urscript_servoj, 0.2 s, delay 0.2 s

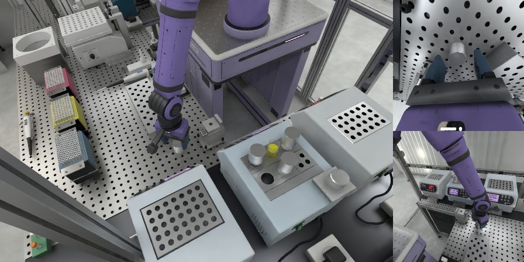R joints 50 51 -8 108 16 23 -24, 551 -555 58, 0 0 -100, -72 -70 1, 60. Camera 1002 -642 719, -55 20 -81, 45 89 -8
servoj([0.8719, 0.8855, -0.1451, 1.8789, 0.2796, 0.3930, -0.4224])
rq_move(91)

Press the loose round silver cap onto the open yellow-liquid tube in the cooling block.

servoj([0.8856, 0.9234, -0.1232, 1.8777, 0.2881, 0.3491, -0.4304])
rq_move(118)
